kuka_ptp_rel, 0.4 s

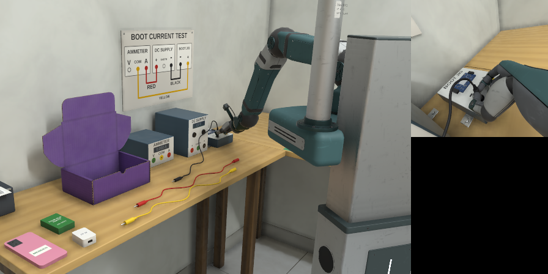R joints -5 76 76 -31 70, 792 103 51, 52 61 -59, 72 -69 -7, 1, tips 20 34 106, 19 56 109, 6 45 63. Torso joints 739. Base. Camera -821 677 544, 91 -30 -28, -30 -95 3

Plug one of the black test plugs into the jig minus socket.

GRIP(0.0)
